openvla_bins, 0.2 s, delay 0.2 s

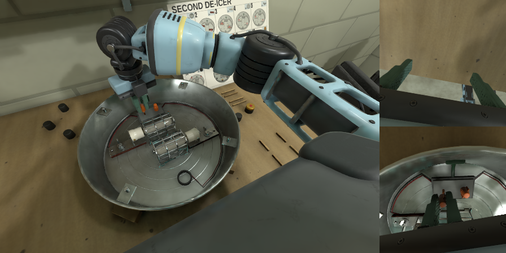R -153 -63 504, 0 62 79, 77 -50 39, 14. L -465 210 172, 1 62 79, 90 -35 26, 110. Base. Head -26 52. Camera 414, 0 -62 -78

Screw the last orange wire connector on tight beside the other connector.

127 128 131 128 128 128 1 128 128 128 128 128 128 255 128 128 128 128 128
